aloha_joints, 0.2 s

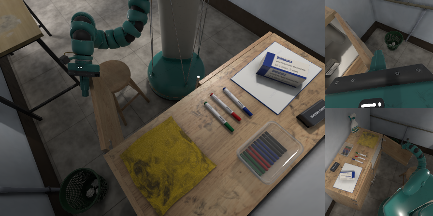R joints 15 18 29 32 -104 35 26, 690 -317 313, 76 -1 -65, -1 -100 1, 0. Torso joints 327. Camera 986 85 876, -42 -12 -90, -14 99 -6
[0.268, 0.316, 0.508, 0.551, -1.812, 0.620, 0.453, 0.00, 0.327]

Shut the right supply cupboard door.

[0.284, 0.318, 0.523, 0.581, -1.687, 0.615, 0.552, 0.00, 0.329]
